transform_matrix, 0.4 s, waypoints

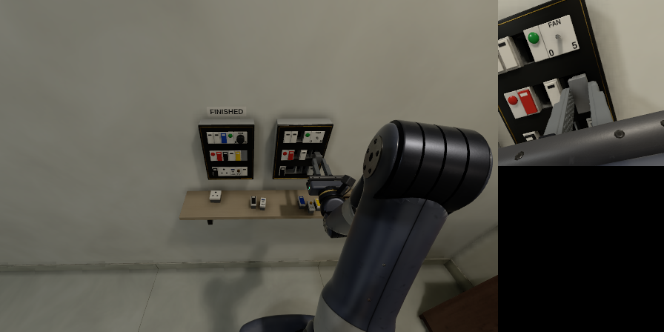R 549 -100 1036, 99 0 17, 0 -100 0, 21. Base. Camera 26 152 1459, 77 -1 -64, -2 -100 0
matrix: -0.172 -0.001 0.985 0.549 -0.004 -1.000 -0.002 -0.100 0.985 -0.005 0.172 1.036; gripper: 0.021
base: 0.000 0.000 0.000

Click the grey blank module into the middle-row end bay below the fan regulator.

matrix: -0.172 -0.001 0.985 0.565 0.000 -1.000 -0.001 -0.100 0.985 0.000 0.172 1.038; gripper: 0.012
